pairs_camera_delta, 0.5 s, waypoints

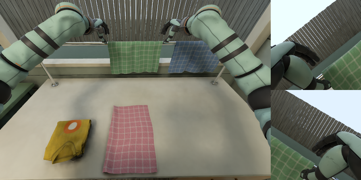R 139 -256 529, -38 30 88, -6 -95 30, 43, tips 13 12 105, 18 68 106, 3 67 105. L -140 -255 529, 24 30 93, -6 96 -29, 43, tips 12 -11 104, 18 -67 105, 3 -67 105. Base. Head 0 36. Camera 1375, 0 -73 -68

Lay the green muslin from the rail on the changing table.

R: position x=+5 y=-21 z=+68 rotation rx=+0.4 ry=-0.1 rz=+0.0 grip=+1 thumb thumb_x=+0 thumb_y=+1 thumb_z=+0 index index_x=+0 index_y=-1 index_z=+0 middle middle_x=+0 middle_y=-1 middle_z=+0 | L: position x=-1 y=-20 z=+65 grip=+1 thumb thumb_x=+1 thumb_y=-1 thumb_z=+0 index index_x=+0 index_y=+0 index_z=+0 middle middle_x=+0 middle_y=+1 middle_z=+0 | base forward=+0 left=+0 turn_left=+0.0
